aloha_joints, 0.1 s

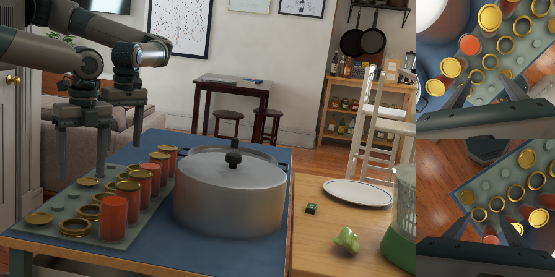R joints 87 33 -99 90 -93 79 -100, 662 -188 140, 1 0 -100, 39 92 0, 86. L joints 75 26 -84 103 76 -93 53, 578 77 139, 1 0 -100, -39 -92 -1, 86. Torso joints 855. Base. Camera 1394 -1022 535, -43 87 -25, 88 46 10
[1.310, 0.449, -1.459, 1.793, 1.329, -1.618, 0.924, 0.67, 1.515, 0.577, -1.725, 1.564, -1.631, 1.379, -1.744, 0.67, 0.855, 0.000, 0.000, 0.000]

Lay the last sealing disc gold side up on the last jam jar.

[1.248, 0.366, -1.500, 1.870, 1.264, -1.614, 1.085, 0.67, 1.485, 0.727, -1.780, 1.742, -1.684, 1.321, -1.704, 0.67, 0.853, 0.000, 0.000, 0.000]
